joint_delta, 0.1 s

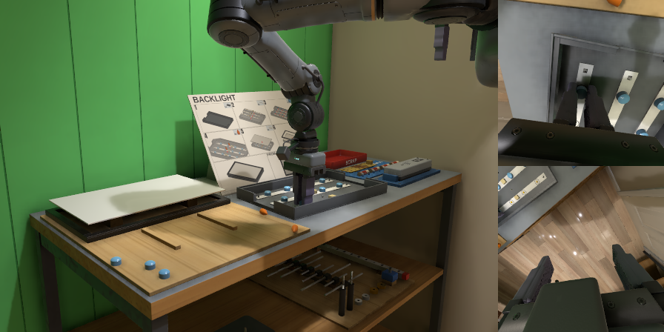R joints 149 20 -114 128 -52 43 -159, 318 -55 369, 0 0 -100, 0 -100 0, 94. L joints 85 54 -113 110 -65 -12 74, 403 293 24, 0 0 -100, 94 35 0, 16. Torso joints 602. Base. Camera -516 736 342, 93 -31 -22, -31 -95 0

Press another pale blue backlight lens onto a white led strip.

L496498499496504497497484 B500500500
